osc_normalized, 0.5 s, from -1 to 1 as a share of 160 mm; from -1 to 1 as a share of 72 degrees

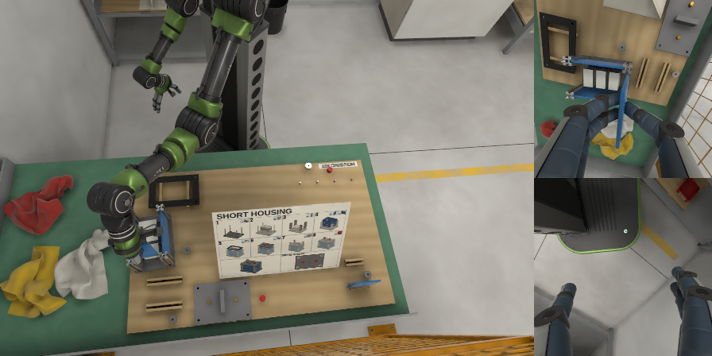R 128 -222 685, 0 0 -100, 100 0 0, 126, tips 0 -75 146, 12 74 147, -12 74 147. L 690 382 1115, -2 -5 -100, 60 80 -6, 0, tips 0 8 144, 12 -9 146, -12 -9 146. Base. Camera 667 739 2075, -35 -22 -91, -64 77 7

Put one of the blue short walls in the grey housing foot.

[0.000, 0.000, 0.000, 0.000, 0.000, 0.000, -1.00, 0.000, 0.000, 0.000, 0.000, 0.000, 0.000, 0.000, 0.000, 0.000, 0.002, -0.006, -0.039, 0.000, 0.000, 0.000, 1.00, 0.000, 0.007, 0.006, 0.000, 0.000, 0.000, 0.000, 0.000, 0.000, 0.000, 0.000, 0.000]
